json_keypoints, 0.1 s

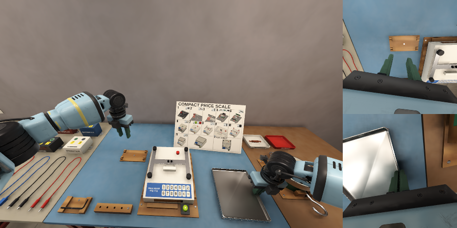R 371 -376 23, 1 0 -100, -4 -100 0, 3. L 558 265 176, -1 0 -100, -26 -97 0, 36. Base. Camera 114 4 603, 84 3 -55, 3 -100 0
{"right": {"points": [370.4, -375.9, 143.1, 371.8, -364.4, 23.1, 370.9, -387.0, 23.0]}, "left": {"points": [559.5, 265.2, 296.0, 551.1, 238.1, 176.1, 565.6, 292.2, 175.9]}, "base": [0.0, 0.0, 0.000]}

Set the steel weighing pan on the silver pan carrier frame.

{"right": {"points": [370.3, -376.8, 142.1, 371.8, -366.7, 22.1, 370.9, -386.7, 22.0]}, "left": {"points": [560.4, 264.4, 296.5, 552.0, 237.4, 176.6, 566.4, 291.5, 176.5]}, "base": [-0.1, 0.0, 0.000]}
